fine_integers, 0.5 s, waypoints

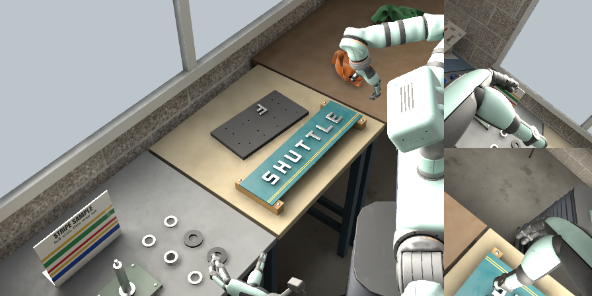R 217 -484 184, 24 -35 -91, -83 41 -37, 67, tips 12 -1 104, 18 79 105, 3 79 105. L 434 330 371, 28 -95 -16, -96 -28 -3, 81, tips 13 10 103, 18 -89 104, 3 -89 105. Base. Camera 266 885 1292, 22 -66 -72, -97 -24 -7
21730,-48384,18394,-15617,26126,-6698,6736,1229,-90,10429,1795,7922,10509,322,7889,10509,43435,32971,37077,15386,-11922,13436,8060,1269,1026,10333,1784,-8897,10428,342,-8946,10526,0,0,0

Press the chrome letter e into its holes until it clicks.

done
